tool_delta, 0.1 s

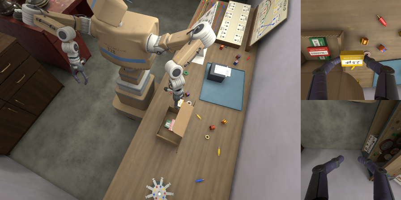R -483 830 543, -3 91 -42, 94 -11 -32, 35, tips 0 -26 146, 0 25 147. L 162 870 399, 19 98 -8, 42 -1 91, 52, tips 0 38 146, 0 -31 146. Base. Camera 1785, -2 90 44, 100 3 0

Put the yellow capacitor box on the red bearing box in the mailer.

R500500500500500500499t500501500i500500500 L502442503501495501485t500487498i500515496 B500500500
